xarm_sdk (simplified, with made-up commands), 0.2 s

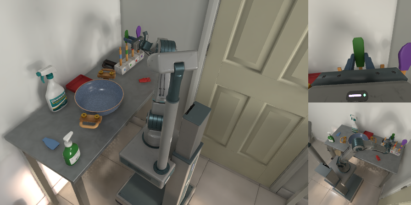R 581 -389 246, 100 2 0, 2 -100 0, 28. Base. Camera -353 765 1108, 36 -61 -71, -83 -56 6
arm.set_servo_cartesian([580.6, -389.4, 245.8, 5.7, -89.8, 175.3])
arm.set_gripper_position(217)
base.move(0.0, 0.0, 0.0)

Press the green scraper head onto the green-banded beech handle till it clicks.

arm.set_servo_cartesian([580.6, -389.5, 240.8, -2.4, -89.8, 183.5])
arm.set_gripper_position(141)
